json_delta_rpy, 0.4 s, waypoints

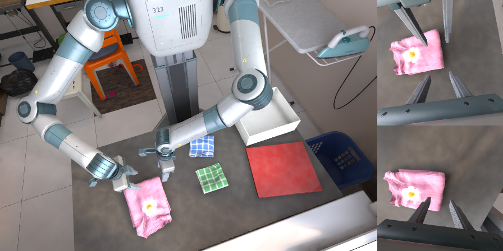R 479 -329 103, -7 21 -98, -100 -5 6, 60. L 476 -209 102, 2 -22 -98, -100 -5 -1, 60. Base. Camera 865 -131 1048, -53 9 -85, 27 96 -7

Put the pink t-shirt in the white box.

{"right": {"position": {"x": 12.7, "y": -41.6, "z": -15.5}, "rotation": {"roll": 1.0, "pitch": -9.0, "yaw": 3.0}, "grip": 0.50}, "left": {"position": {"x": 5.0, "y": -61.6, "z": -15.3}, "rotation": {"roll": 1.2, "pitch": -5.8, "yaw": 3.0}, "grip": 0.50}}
